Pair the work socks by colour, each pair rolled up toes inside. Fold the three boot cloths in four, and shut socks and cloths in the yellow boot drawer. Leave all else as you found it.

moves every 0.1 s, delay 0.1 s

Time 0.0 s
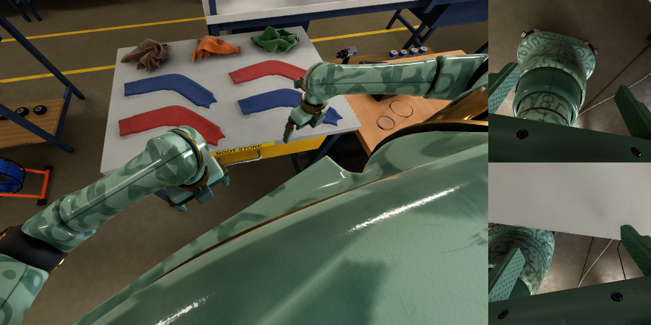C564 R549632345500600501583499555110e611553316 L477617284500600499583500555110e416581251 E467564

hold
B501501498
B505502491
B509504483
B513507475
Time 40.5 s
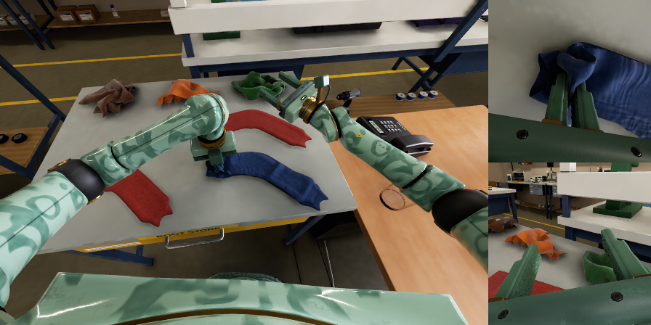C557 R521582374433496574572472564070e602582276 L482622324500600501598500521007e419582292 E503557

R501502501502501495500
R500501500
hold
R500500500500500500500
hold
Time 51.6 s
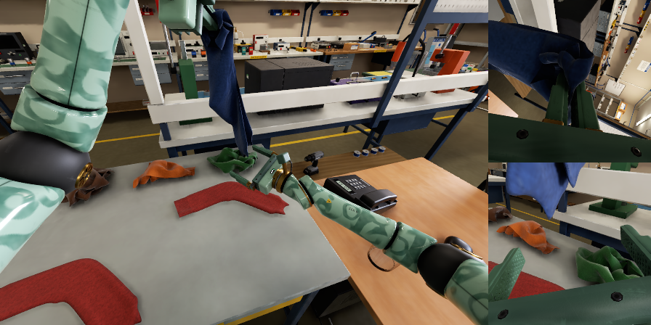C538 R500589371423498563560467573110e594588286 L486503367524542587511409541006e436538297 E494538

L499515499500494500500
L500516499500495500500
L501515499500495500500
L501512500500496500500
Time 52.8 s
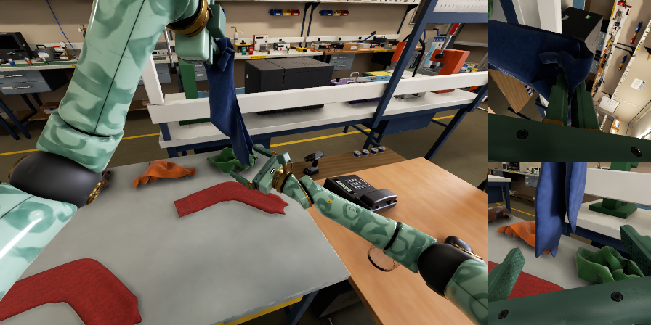C538 R500589371423498563560467573110e595588286 L486512367515542589507409542006e436544297 E494538

hold
hold
hold
hold
hold
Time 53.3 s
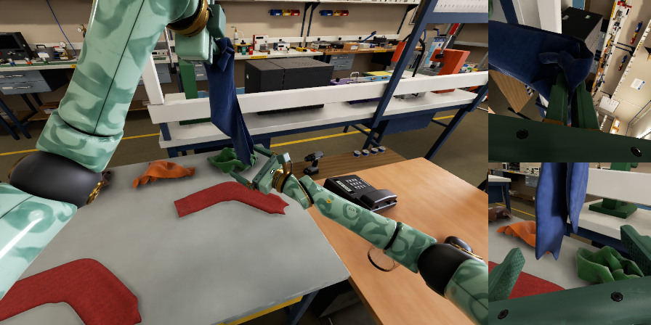C538 R500589371423498563560467573110e594588286 L486512367515542589507409542006e436544297 E494538

hold
L501503499
L501508499
L501512500500499500500
L502514500
L503515499e503515499
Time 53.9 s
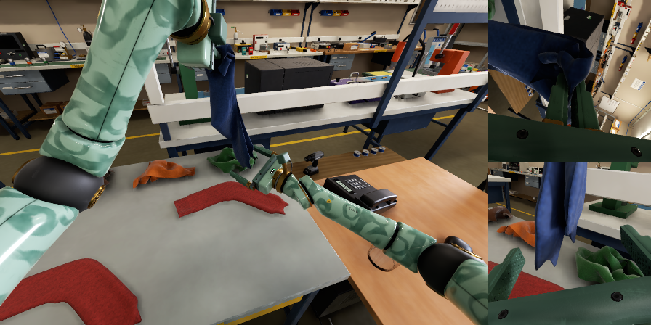C538 R500589371423498563560467573110e594588286 L486515367514542589507409542006e436547297 E494538

L502514498e507519498
L501511499e508517498
L501508499e507512498
Le504507499
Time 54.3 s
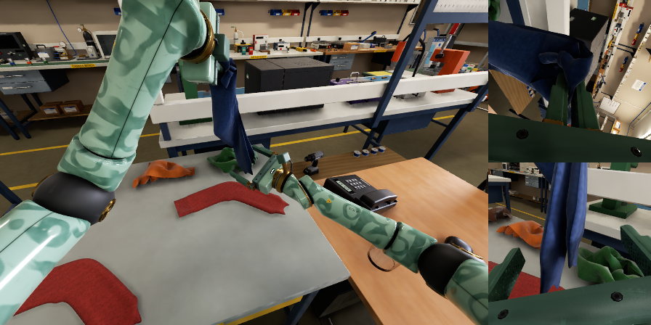C538 R500589371423498563560467573110e595588286 L487521366514542589507409542006e438554297 E494538

hold
hold
hold
hold
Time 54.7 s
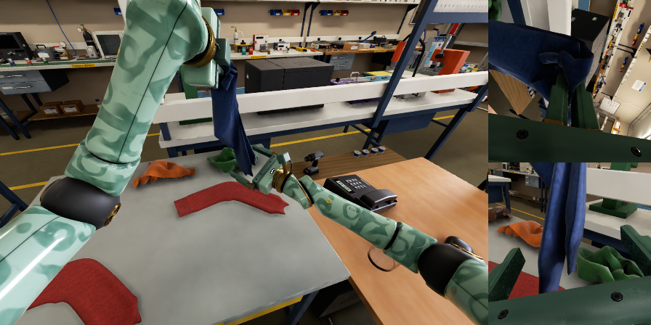C538 R500589371423498563560467573110e595588286 L487522366514542589507409542006e439555296 E494538

hold
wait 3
R500499499500500500494
hold
R500500500500500500494
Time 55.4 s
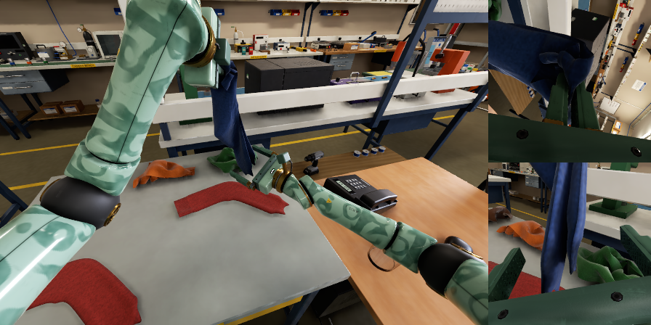C538 R500589371423498563560467573104e595588286 L487522366514543589507409542006e439555296 E494538

hold
R499499499500500500494
hold
R500499499500500500494
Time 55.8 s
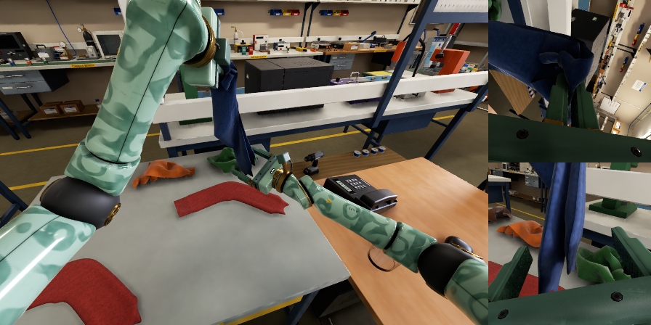C538 R500589371423498563560467573091e594588286 L487522366514543589507409542006e439555296 E494538

hold
R500500500501500500494
hold
R500499499500500500494
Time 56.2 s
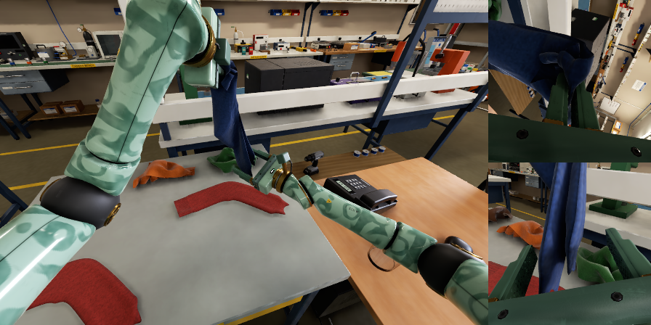C538 R499589371423497563560467573079e594588286 L487522366514543589507409542006e439555296 E494538

hold
R500499500500500500494
hold
R500500499500500500494
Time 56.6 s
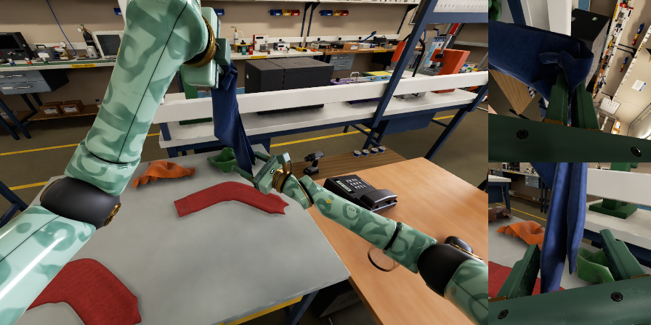C538 R500589371423498563560467573067e594588286 L487522366514542589507409542006e439555296 E494538

hold
R500499499500500500494
hold
R500499500500500500494
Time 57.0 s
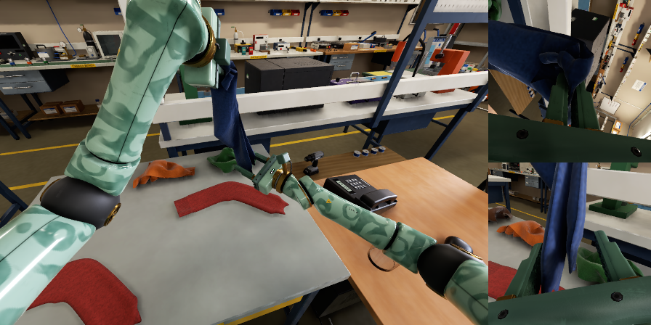C538 R500589371423498563560467573055e594588286 L487522366514543589507409542006e439555296 E494538

hold
R500499499500500500494
hold
R500500499500500500494
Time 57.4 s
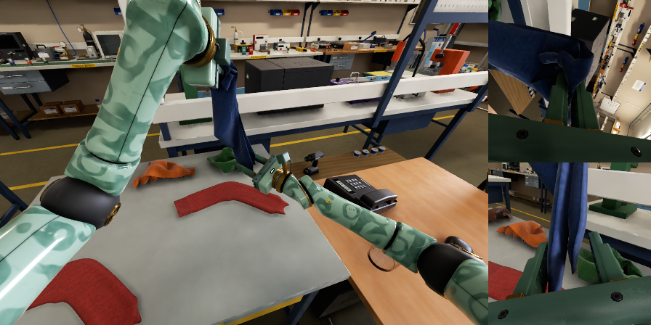C538 R500589371423498563560467573043e594588286 L487522366514543589507409542006e439555296 E494538

hold
R500499500500500500494
hold
R500499499500500500494
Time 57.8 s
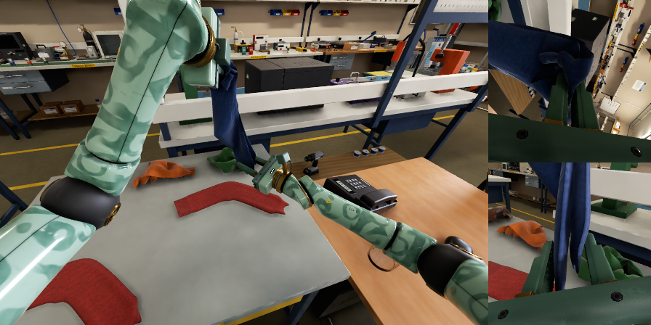C538 R500589371423498563560467573031e594588286 L487522366514543589507409542006e439555296 E494538

R500500499
R500500499500500500494
hold
R500499500500500500494
